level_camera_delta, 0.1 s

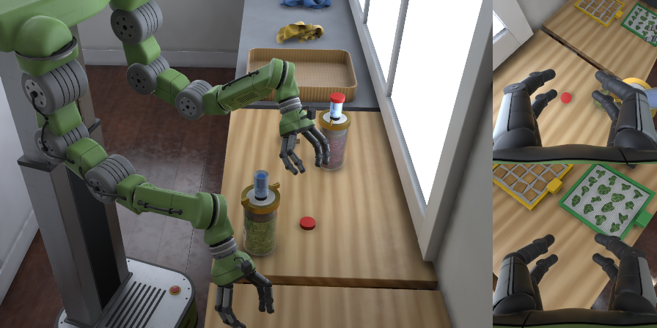R 13 998 755, 38 78 -50, -80 0 -60, 60, tips 18 -38 147, 18 38 147, -18 38 147, -18 -38 147. L 168 876 1145, 32 74 -59, -84 -6 -53, 60, tips 18 38 147, 18 -38 147, -18 -38 147, -18 38 146. Base. Camera 1111, 0 61 80, 100 0 0

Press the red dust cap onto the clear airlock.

R500500500500500500501t500500500i500500500m500500500r500500500 L510553506503494499501t500500500i500500500m500500500r500500500 B500500500
